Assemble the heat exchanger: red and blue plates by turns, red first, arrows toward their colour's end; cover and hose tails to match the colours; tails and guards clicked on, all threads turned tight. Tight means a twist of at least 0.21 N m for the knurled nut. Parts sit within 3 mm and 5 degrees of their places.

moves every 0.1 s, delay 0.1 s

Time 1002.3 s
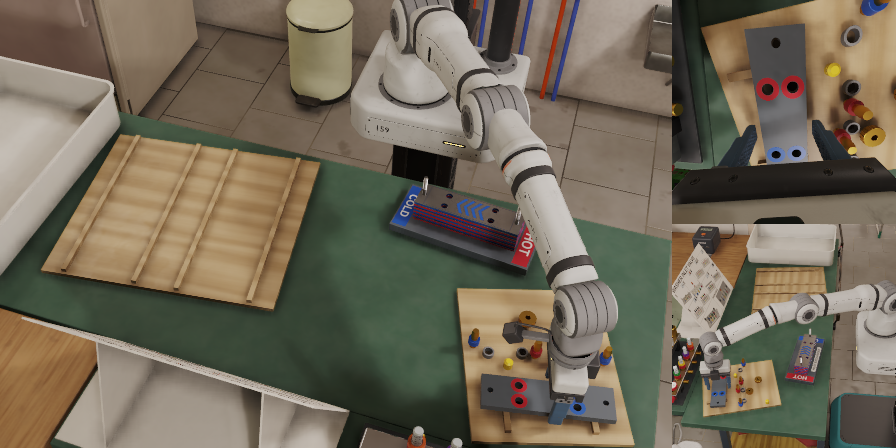C547 R582784416500600500514500599071e563714507

hold
R501500500500501500472
hold
hold
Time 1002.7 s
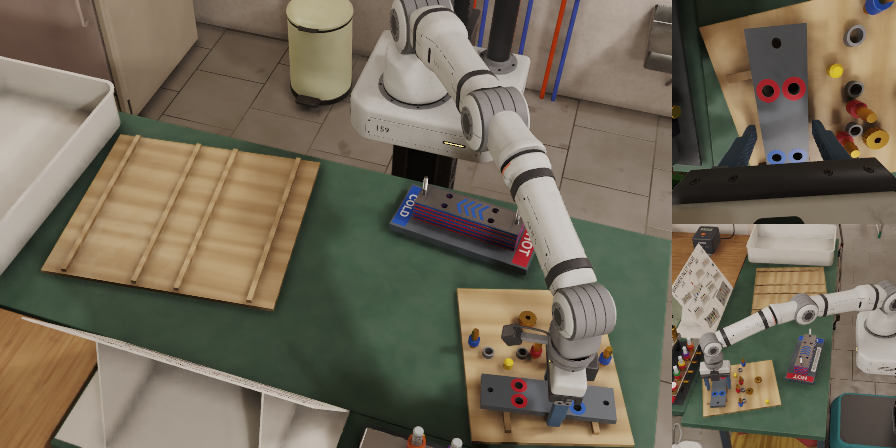C547 R582784416500600500515500599070e563715506

hold
hold
hold
hold
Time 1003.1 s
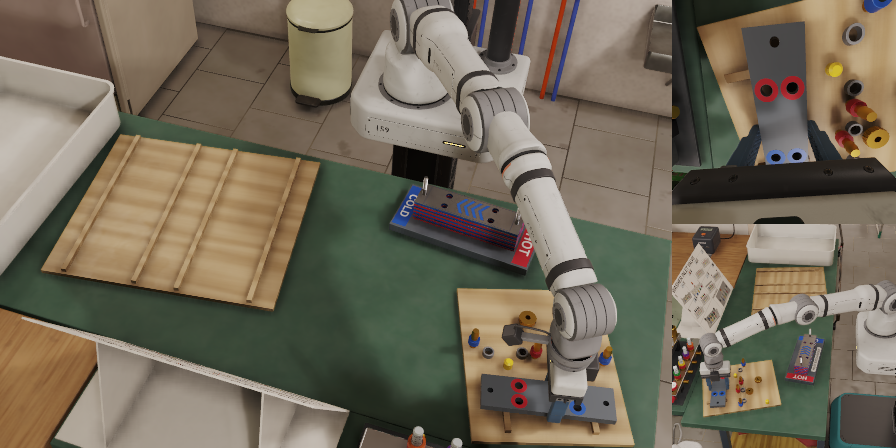C547 R582784416500600500515500599057e563715506

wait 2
R500496500
R499492501500499500500
R498479504499496500500
R497465510499492500500
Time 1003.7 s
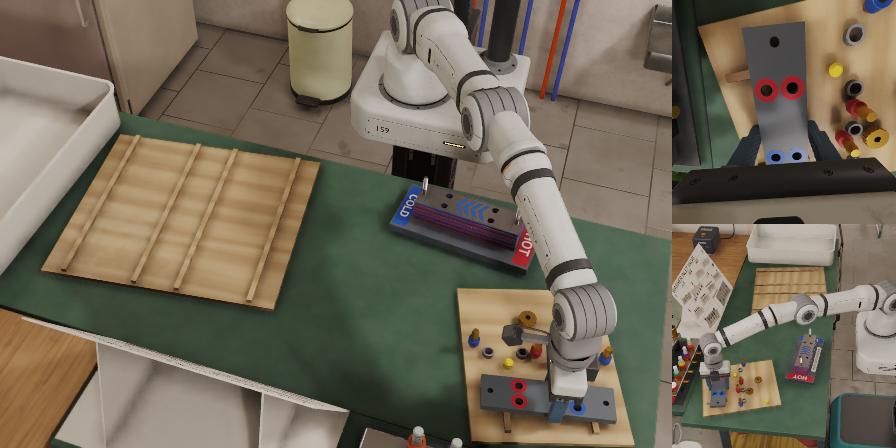C547 R582783416500600500512499599057e563711507

R495456522499483501500
R492454533500473501500
R488455544500464500500
R485457553500457500500
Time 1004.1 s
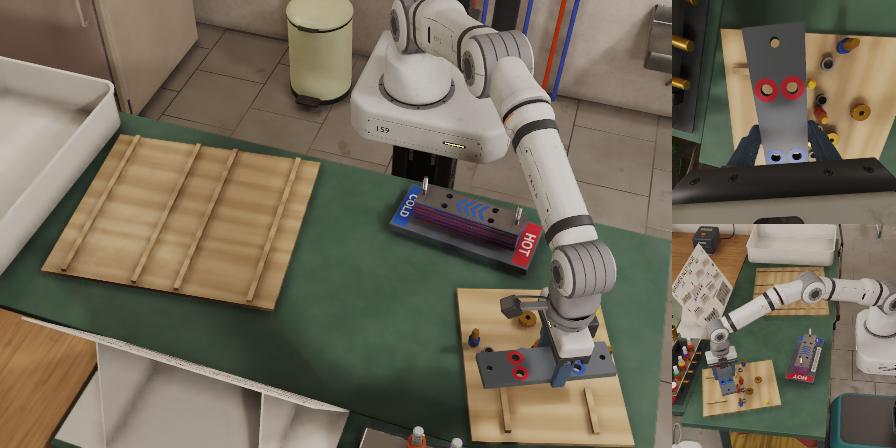C547 R578765431501600500469500595057e560683517

R483468559500453500500
R484479560500451500500
R484489560500451500500
R484494559500450500500
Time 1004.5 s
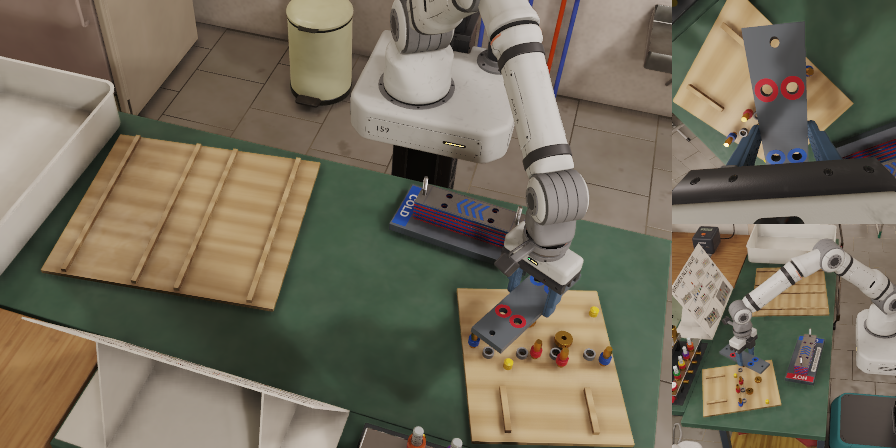C547 R573758452501600500419501559057e556659535

R484495559500450500500
R484496559500451500500
R484496559499451500500
R484496559499451500500
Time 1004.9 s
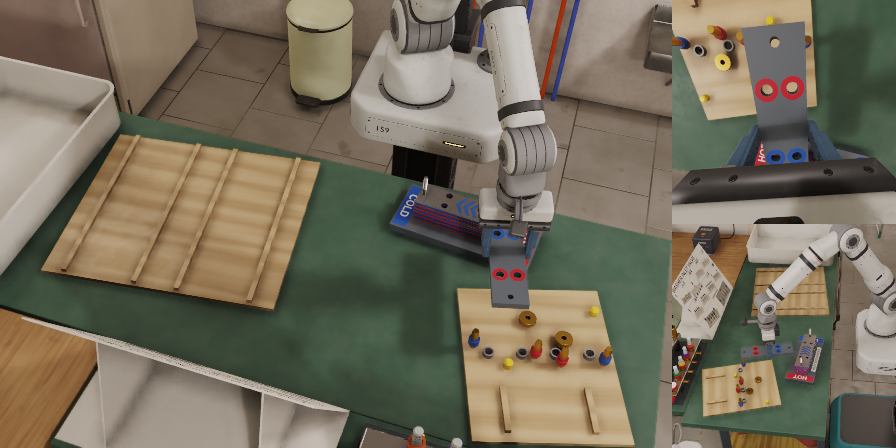C547 R566758480502600500402502482057e551646552

R484496559500450499500
R484497558500450499500
R485497555499454500500
R487496550499458500500
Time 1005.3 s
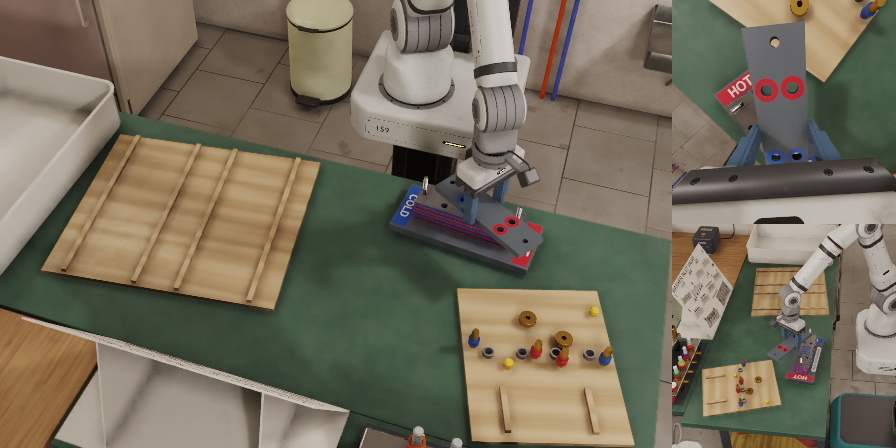C547 R560758500502600501430502429057e548637569

R490497537500469500500
R494498521500481499500
R497499508500492500500
R499498502500497500500
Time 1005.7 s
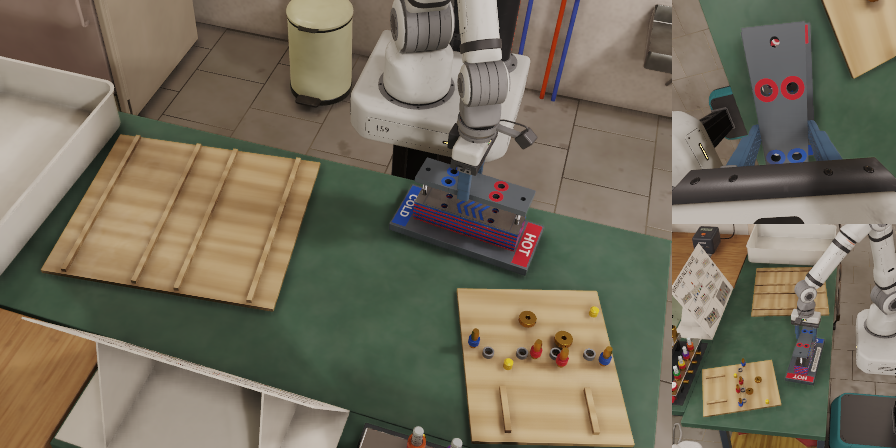C547 R558758511502600502456502410057e546635577

R500497501
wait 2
R500497500
R500499501
R500501501
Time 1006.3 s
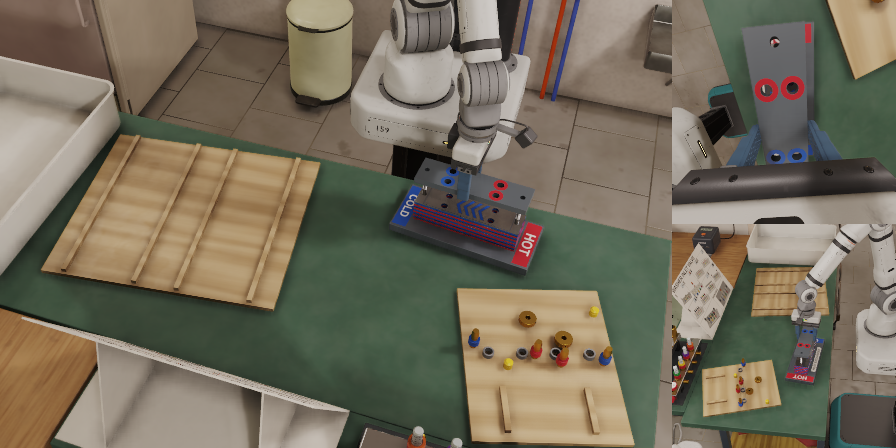C547 R558759511502600502457502410057e546635577

R500503501
R500505500
R500506500
R499509500
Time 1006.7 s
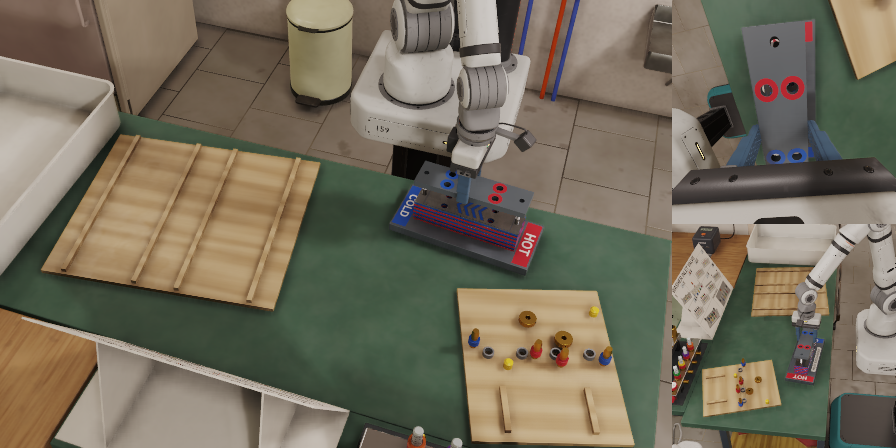C547 R558762512502600502457502410057e546635574

R499514500500500499500
R500517500
R500516500
R500511500499500501500
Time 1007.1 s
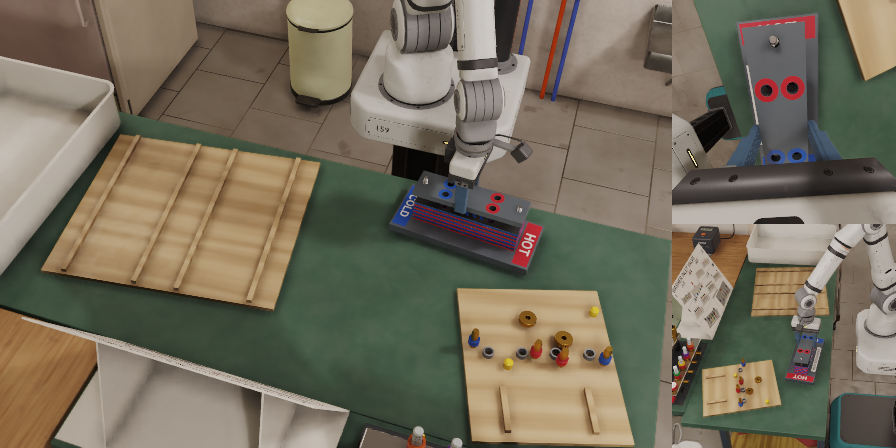C547 R557769511503600502457503410058e547638568

R500505500499500502500
R501499500498500502500
R501498500499500501500
hold
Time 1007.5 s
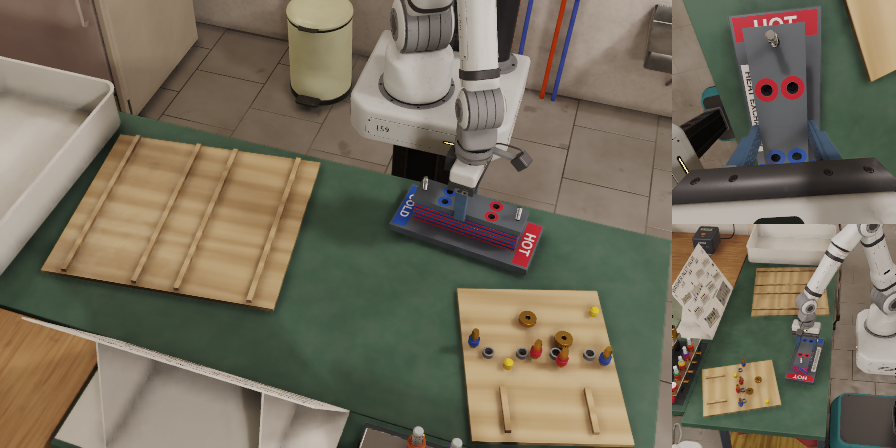C547 R558772511500600500457500410057e548638567

hold
R500501500500500501510
R500501500500500501508
hold
hold
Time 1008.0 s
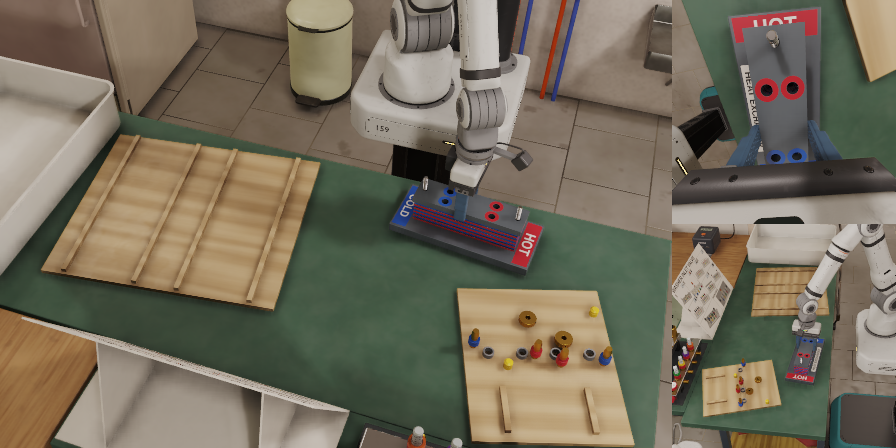C547 R558772511500600500457500410065e548638566

hold
hold
hold
R500495501
R500490499500501500500
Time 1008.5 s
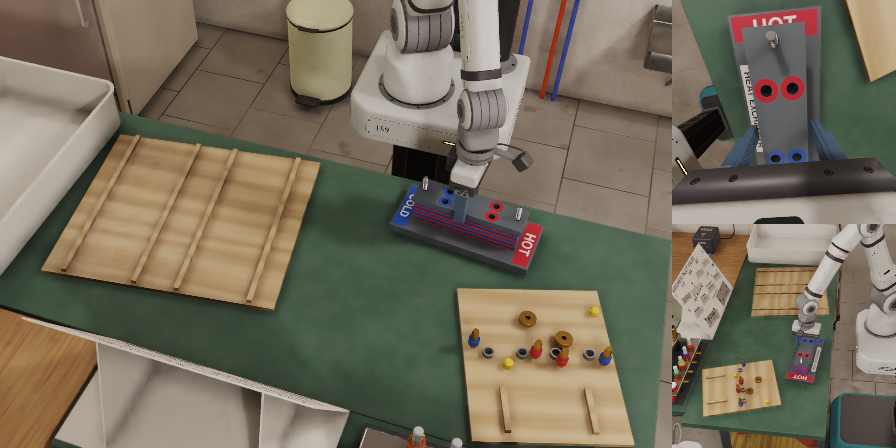C547 R558772511499600500457500410065e548638567

R503483490500504500500
R507481477501507500490
R513487460500512500500
R517495445500517500472
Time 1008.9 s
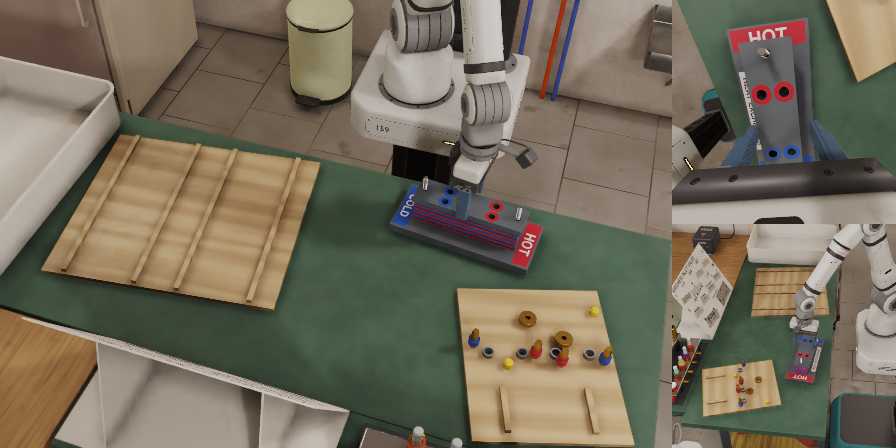C547 R559765505499600501450500413065e549639566

R520499437500520500500
R521500434500520499470
R522499434499520499500
R521500434499520500500
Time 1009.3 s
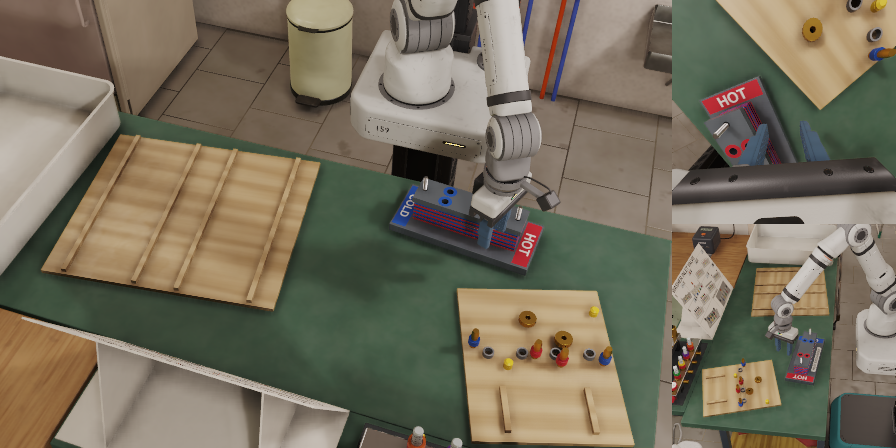C547 R568765476500600501426500433026e553648548

R521501434499521500500
R521505434499520499500
R520513438499519499500
R517522446499517499500
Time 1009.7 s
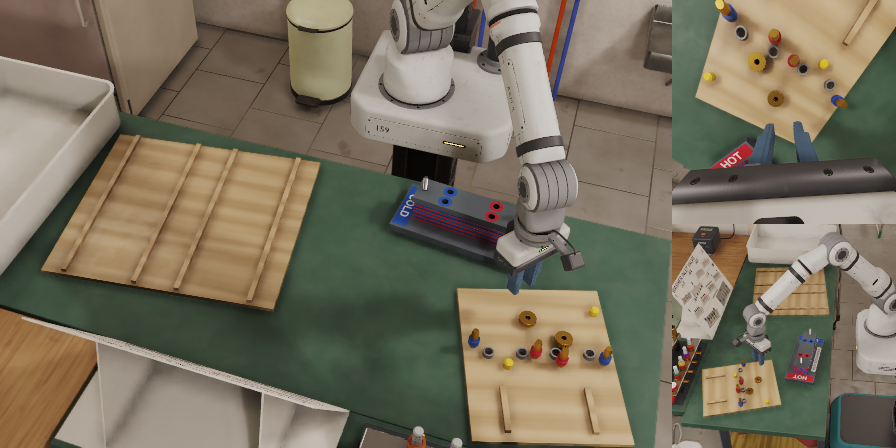C547 R576767449500600500410500456023e558665530

R512521463499512500500
R506514479499506500500
R503506492
hold
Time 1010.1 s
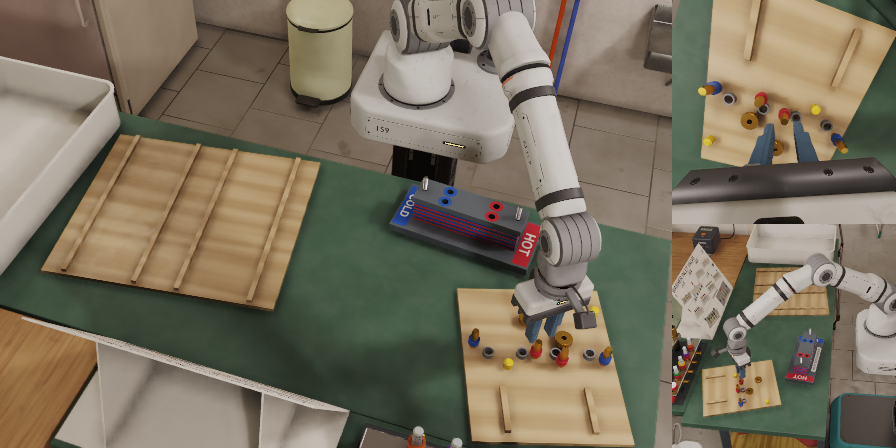C547 R580774438500600500406500467023e561676521

hold
hold
hold
hold
R499502500
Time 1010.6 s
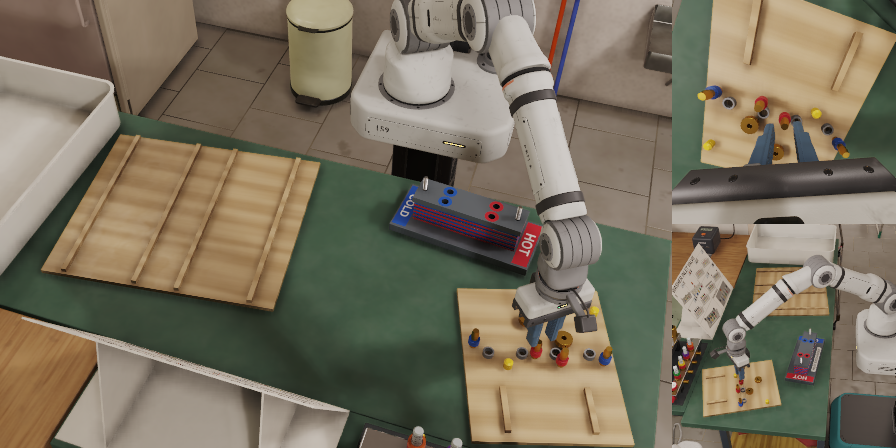C547 R580774438500600500406500467023e561676522

R499506500
R499513500
R500517501
R500514501
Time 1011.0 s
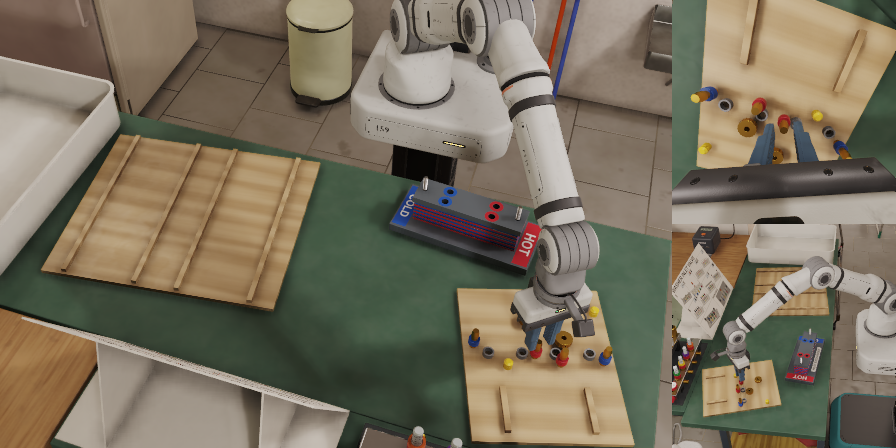C547 R580780438500600500406500467023e561678520

R500508500
hold
hold
R500499500500501500476
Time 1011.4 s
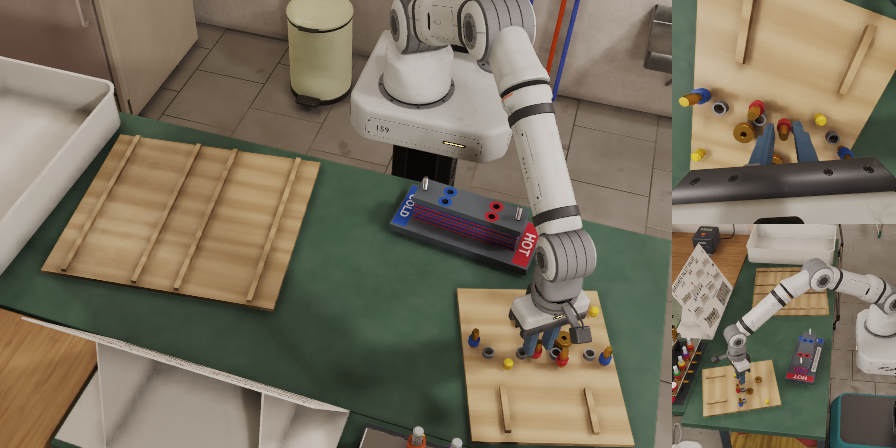C547 R580781438500600500406500467023e561679520

hold
R500500500
hold
hold
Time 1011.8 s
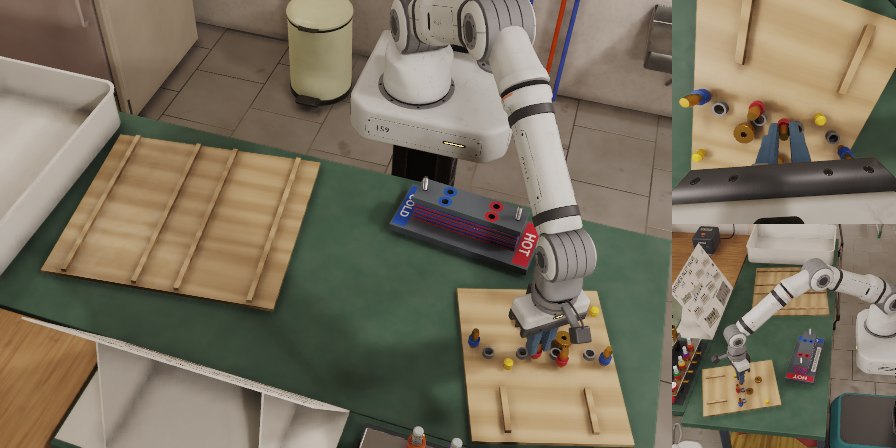C547 R580781438500600500405500468011e561679520

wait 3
R500497500
R500492501
R500480503
R498469509500501500500
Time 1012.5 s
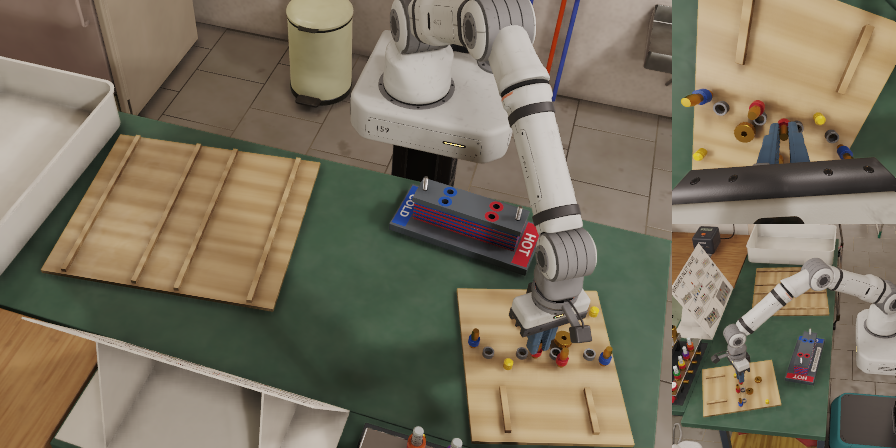C547 R579779438500600500405500468010e561677521

R496461523500505500500
R492461539501509500500
R490469554501512500500
R488480562501514500500
